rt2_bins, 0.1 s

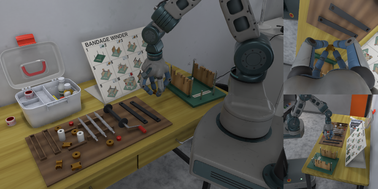R 430 -145 113, 0 -14 -99, 77 -63 9, 28, tips 0 -24 157, 24 0 157, 0 23 157, -24 0 157. Base. Camera 32 637 624, 44 -73 -52, -86 -52 0

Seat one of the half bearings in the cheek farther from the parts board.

0 125 107 131 125 126 118 234 128 128 128 128 128 128 128 128 128 129 128 127 128 128 128
